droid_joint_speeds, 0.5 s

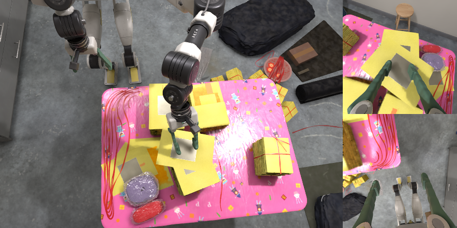R joints 169 1 -103 98 -72 38 -172, 512 9 208, 0 0 -100, 0 -100 0, 124. L joints 146 30 -94 64 -75 -14 134, 871 355 195, 55 13 -82, 21 -98 -2, 50. Torso joints 223. Camera 1030 245 1035, -33 7 -94, 10 99 4

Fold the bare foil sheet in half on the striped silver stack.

[0.00, 0.00, 0.00, 0.00, 0.00, 0.00, 0.00, 0.00, 0.03, -0.22, -0.10, -0.72, -0.04, 0.57, -0.93, 0.59, 0.000]
